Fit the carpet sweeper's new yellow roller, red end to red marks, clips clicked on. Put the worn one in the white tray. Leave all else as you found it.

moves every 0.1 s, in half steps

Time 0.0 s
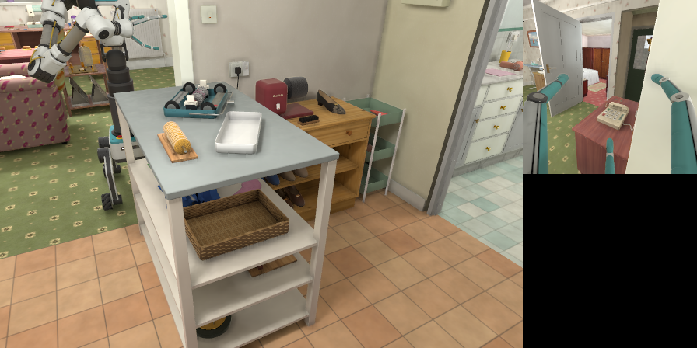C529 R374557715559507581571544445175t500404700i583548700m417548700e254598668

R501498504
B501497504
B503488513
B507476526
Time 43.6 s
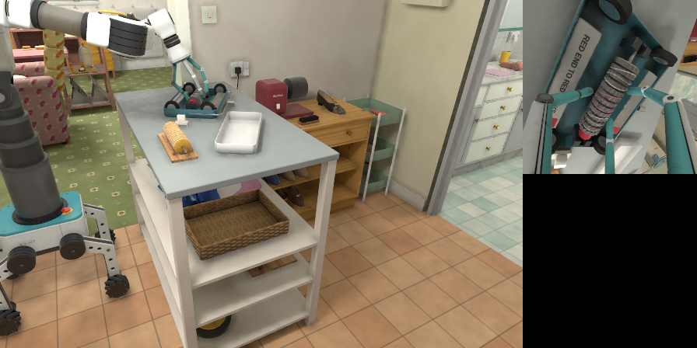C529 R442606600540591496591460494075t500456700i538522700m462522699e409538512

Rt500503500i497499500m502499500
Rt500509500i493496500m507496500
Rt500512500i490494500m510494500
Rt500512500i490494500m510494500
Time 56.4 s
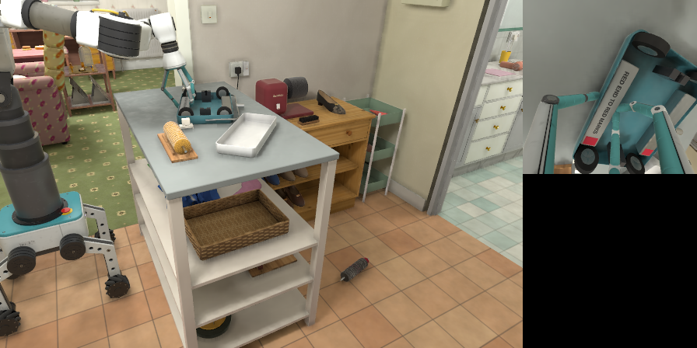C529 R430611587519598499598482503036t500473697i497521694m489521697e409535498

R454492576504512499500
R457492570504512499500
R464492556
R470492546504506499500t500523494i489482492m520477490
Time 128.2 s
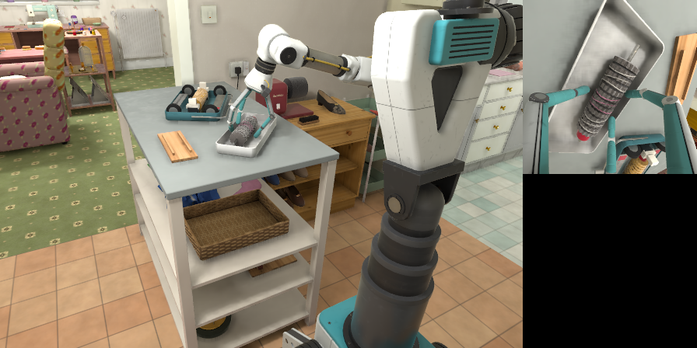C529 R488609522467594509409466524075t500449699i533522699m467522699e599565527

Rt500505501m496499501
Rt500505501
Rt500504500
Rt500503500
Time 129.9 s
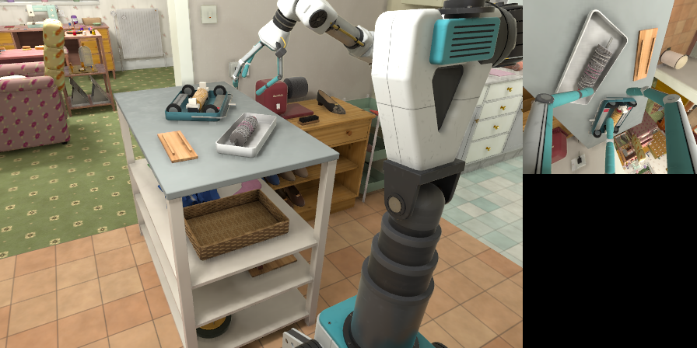C529 R492571519453584527416448518073t500457700i537522699m463522700e600552532

hold
hold
hold
hold
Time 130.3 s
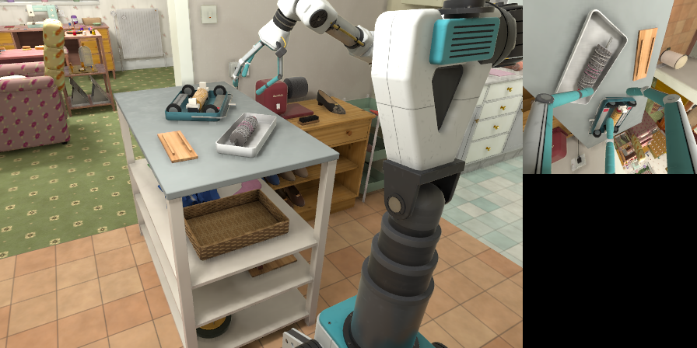C529 R492571519453584527417448518073t500457700i537522699m463522700e600551532

hold
hold
hold
hold
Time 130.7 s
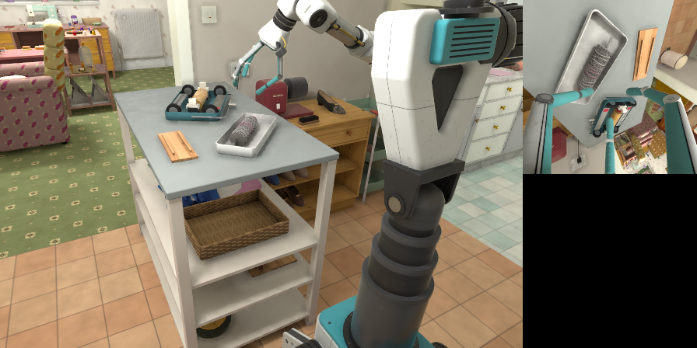C529 R492571519453584527417448518073t500457700i537522699m463522700e600551532

done
